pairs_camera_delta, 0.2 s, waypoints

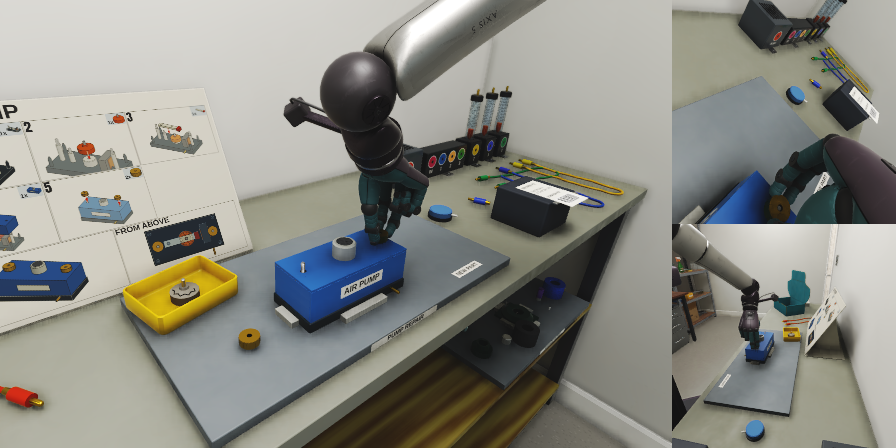R 63 9 600, -5 89 45, 56 -35 75, 17, tips 12 29 124, 23 60 125, 6 62 125, -10 43 56, -22 41 51. Camera 369, 5 -89 -45

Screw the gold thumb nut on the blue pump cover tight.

position x=+2 y=-1 z=-1 rotation rx=+0.4 ry=-7.1 rz=-3.6 grip=+4 thumb thumb_x=+0 thumb_y=-3 thumb_z=+0 index index_x=+0 index_y=+3 index_z=+0 middle middle_x=+0 middle_y=+3 middle_z=+0 ring ring_x=+0 ring_y=+0 ring_z=+0 little little_x=+0 little_y=+0 little_z=+0
